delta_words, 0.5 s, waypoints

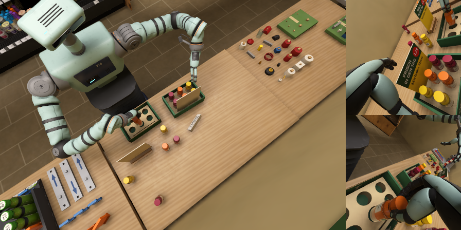R -259 807 260, 0 100 0, 69 0 73, 23, tips 13 18 104, 18 54 105, 3 54 105. L 62 713 489, 0 100 0, 0 0 100, 81, tips 13 31 89, 18 -110 90, 3 -111 91. Base. Camera 956, -6 95 32, 100 6 0

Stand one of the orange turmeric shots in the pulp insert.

R right 1 down 5 away 2 tipaway 0 close 15t501517495i499488496m500495498 L left 1t500500500i501500500m500500500 B500500500
